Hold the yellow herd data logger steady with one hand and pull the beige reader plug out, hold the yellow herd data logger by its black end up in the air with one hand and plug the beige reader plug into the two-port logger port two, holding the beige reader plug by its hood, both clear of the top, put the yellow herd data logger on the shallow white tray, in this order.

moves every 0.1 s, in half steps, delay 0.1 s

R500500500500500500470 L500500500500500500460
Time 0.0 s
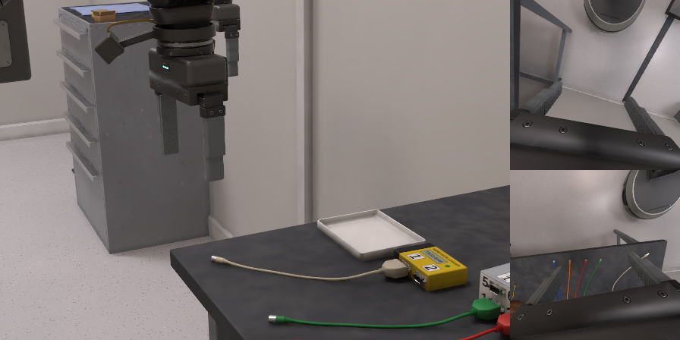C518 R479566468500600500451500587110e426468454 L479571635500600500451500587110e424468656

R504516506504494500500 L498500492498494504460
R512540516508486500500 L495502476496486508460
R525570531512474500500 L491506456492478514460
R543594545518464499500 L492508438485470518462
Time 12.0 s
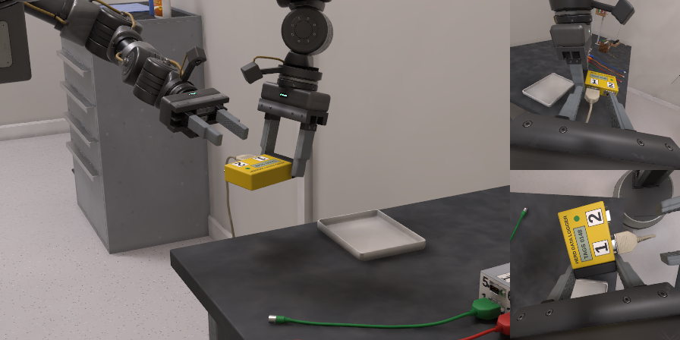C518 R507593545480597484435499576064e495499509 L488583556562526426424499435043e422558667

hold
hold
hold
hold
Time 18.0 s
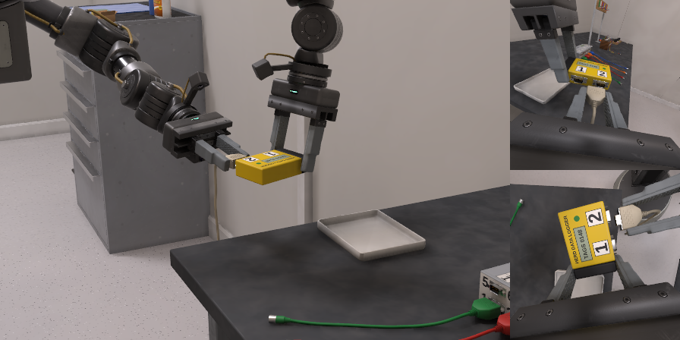C518 R511593551479596483435499576064e497499515 L489592551563526427424500435030e420563660

L498498498
hold
hold
hold
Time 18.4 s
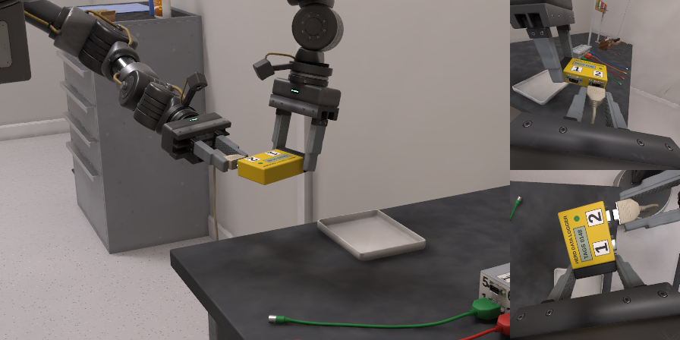C518 R512593551480597484435499576064e497499516 L489592551563525427424501435030e420563660

hold
hold
L498498502
hold
hold
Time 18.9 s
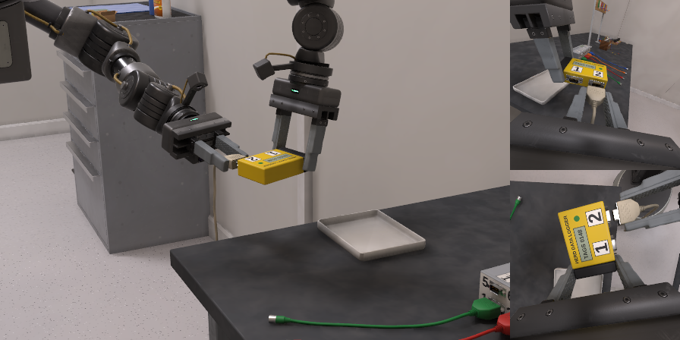C518 R512593551480597484435499576064e497499516 L489592551563525427424501435030e420563660

hold
L502498496
L504498492
hold
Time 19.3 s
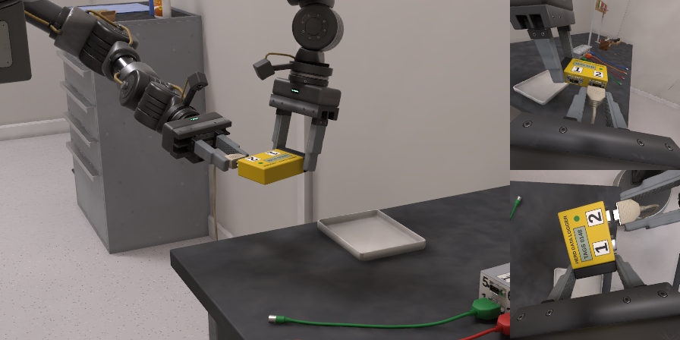C518 R512593551480597484435499576064e497499516 L489592551563525427424501435030e420563660

L502498496
L502498496
R498498502498502502500 L504498496
R496500504500504502500e500492504 L504500494
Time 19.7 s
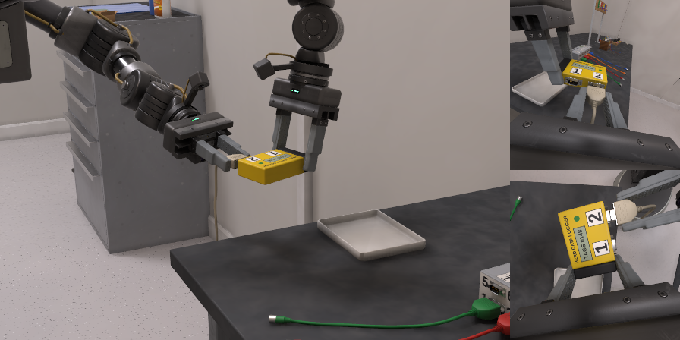C518 R512593551480597484435499576064e497499516 L490592550563525427424501435030e421563659

R494500506500506502500e500490504 L504500494
R492498510502506502500e500492506 L506498492
R488496512502508502500e498490500 L510498490
R488498512502510502500e498492498 L512498488
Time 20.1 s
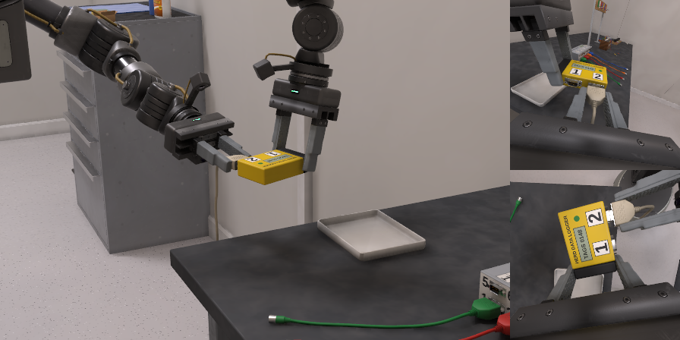C518 R512594551480597483435500576064e497498517 L490592550563525427424501435030e421563658

R488498510502510504500 L512496486
L512496488500498500500
R488498512
hold
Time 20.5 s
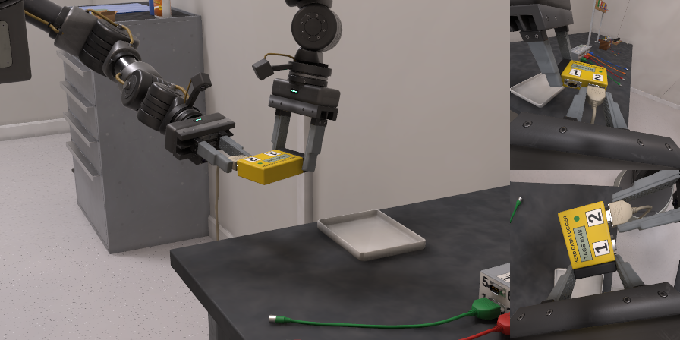C518 R511593551481597483435500576064e497496517 L490592549563526427424501435030e421563657

hold
R492498510502508504500 L508498494
R496498506502504502500 L506498498500500500500
R500498500502502502500 L504500500
R502498498500500502500 L502500500
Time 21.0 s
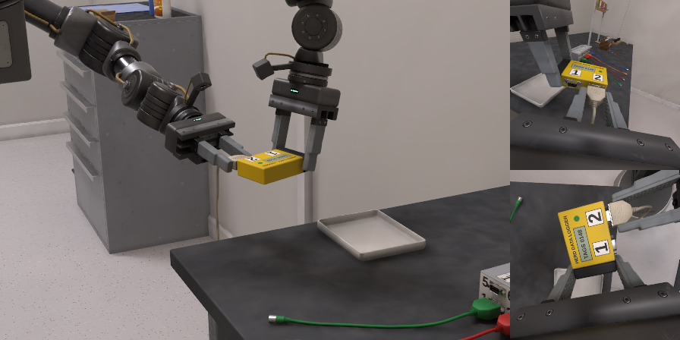C518 R511593551480597483435500576064e497496517 L491592549563526427424501435030e421562657

L500500502
R500498498 L498500502502498502500
R500498498500498500500
hold
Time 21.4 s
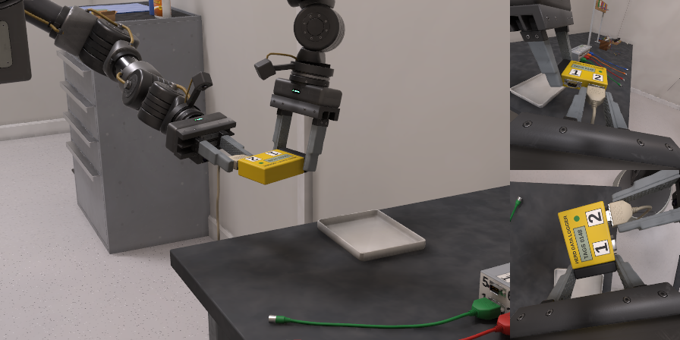C518 R512593551480597484435499576064e497497517 L491592549563526427424501435030e421562657

L498502502500500500500
hold
R500498498498498500500 L498500504
L498500504
